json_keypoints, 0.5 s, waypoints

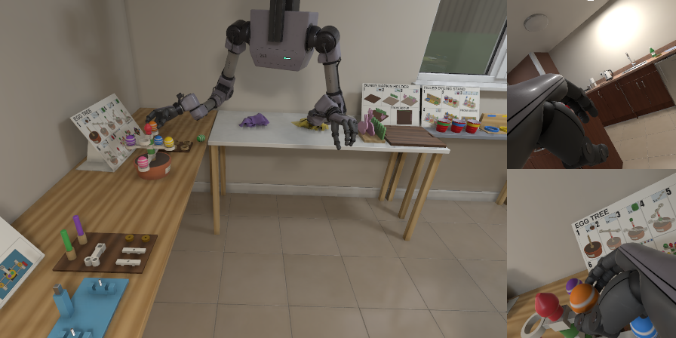R 485 -440 216, 87 11 -47, 12 -99 0, 39, tips 15 18 125, 23 73 125, 5 72 126, -12 42 58, -27 39 54. L 452 422 295, 55 33 -77, -52 -59 -62, 41, tips 15 -19 124, 23 -75 126, 5 -74 125, -11 -40 66, -27 -38 59. Base. Camera 1511 519 733, -81 -34 -48, -41 91 4
{"right": {"points": [379.8, -452.6, 272.5, 481.2, -410.9, 215.7, 488.4, -469.2, 215.9], "thumb": [14.9, 18.5, 124.6], "index": [22.8, 72.6, 125.4], "middle": [5.0, 71.9, 125.6], "ring": [-11.6, 42.0, 58.4], "little": [-27.5, 39.2, 53.7]}, "left": {"points": [386.2, 382.5, 387.6, 436.4, 403.8, 276.5, 467.9, 439.4, 314.0], "thumb": [14.9, -19.0, 124.4], "index": [23.0, -74.7, 125.8], "middle": [5.0, -74.4, 125.2], "ring": [-11.3, -40.3, 65.7], "little": [-27.1, -37.7, 59.3]}, "base": [0.0, 0.0, 0.000]}

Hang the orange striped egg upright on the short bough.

{"right": {"points": [379.9, -452.7, 273.4, 481.1, -408.6, 216.6, 488.8, -471.7, 216.8], "thumb": [15.1, 15.4, 124.6], "index": [22.8, 75.6, 125.8], "middle": [5.0, 74.9, 125.6], "ring": [-11.8, 42.4, 58.0], "little": [-27.5, 39.9, 51.8]}, "left": {"points": [386.1, 382.7, 388.1, 436.3, 403.9, 276.9, 467.8, 439.6, 314.5], "thumb": [14.8, -19.1, 124.4], "index": [23.1, -75.5, 125.9], "middle": [5.0, -75.0, 125.2], "ring": [-11.5, -40.3, 65.8], "little": [-27.2, -38.0, 59.2]}, "base": [-0.1, -0.1, 0.000]}
